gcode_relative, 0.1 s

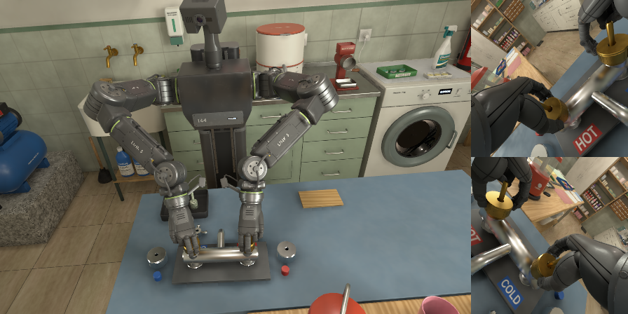R 617 -74 94, -1 0 -100, 97 26 -1, 38, tips 10 14 104, 20 64 105, 5 64 105, -9 36 47, -18 35 42. L 621 76 95, -1 1 -100, -99 15 1, 38, tips 14 -12 105, 20 -63 105, 4 -62 105, -8 -36 47, -18 -35 43. Base. Camera 1135 67 735, -82 -1 -57, 3 100 -6

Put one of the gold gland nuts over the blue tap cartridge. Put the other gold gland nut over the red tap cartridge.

T1 G91 G1 X0.0 Y0.0 Z0.0 A0.3 B0.0 C-9.5 S23.4
T2 G91 G1 X0.0 Y0.0 Z0.0 A0.1 B0.1 C-9.1 S23.0
